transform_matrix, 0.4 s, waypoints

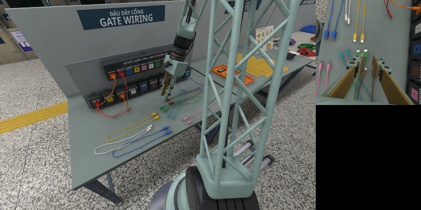R 580 -175 116, 0 29 -96, 100 1 0, 29. Base. Head -29 44. Camera 52 170 630, 62 -35 -70, -48 -88 0
matrix: -0.005 1.000 -0.002 0.580 0.957 0.006 0.291 -0.175 0.291 0.000 -0.957 0.116; gripper: 0.029
base: 0.000 0.000 0.000
head: -0.505 0.776

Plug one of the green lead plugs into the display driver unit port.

matrix: -0.186 0.981 -0.058 0.570 0.939 0.194 0.284 -0.156 0.290 -0.001 -0.957 0.084
